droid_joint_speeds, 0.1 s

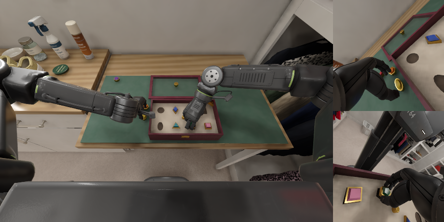R joints 90 44 -108 110 125 -68 -90, 358 -108 74, -3 2 -100, -80 60 3, 22, tips 13 22 104, 20 56 105, 5 57 105, -9 36 47, -18 35 43. L joints 94 41 -119 135 34 -76 106, 424 107 65, 2 0 -100, -100 3 -2, 48, tips 12 -9 104, 20 -69 105, 6 -70 105, -8 -34 55, -18 -32 50. Torso joints 744. Base. Head 0 57. Camera 124 -1 540, 54 0 -84, 0 -100 0

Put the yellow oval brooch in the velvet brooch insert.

[-0.01, 0.00, 0.00, -0.01, 0.00, 0.00, -0.01, 0.92, 0.000, 0.000, 0.000, 0.000, 0.000, 0.000, 0.000, 0.000, 0.000, 0.000, 0.000, 0.000, 0.000, 0.000, 0.000, -0.02, -0.01, -0.01, -0.02, -0.02, 0.01, 0.01, 0.41, 0.000, 0.000, 0.000, 0.000, 0.000, 0.000, 0.000, 0.000, 0.000, 0.000, 0.000, 0.000, 0.000, 0.000, 0.000, 0.004, 0.000, 0.000, 0.00, 0.00, 0.00]
